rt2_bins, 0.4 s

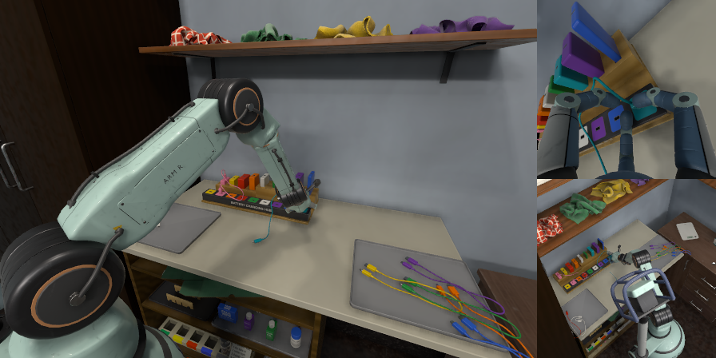R 699 -156 78, 82 9 -56, -50 -36 -79, 20, tips 0 -18 132, 16 8 132, -15 9 133. Base. Camera -144 -360 551, 85 35 -40, 38 -93 0

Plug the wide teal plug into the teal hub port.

0 113 126 140 128 129 128 217 128 128 128 127 127 128 128 128 128 128 128 128
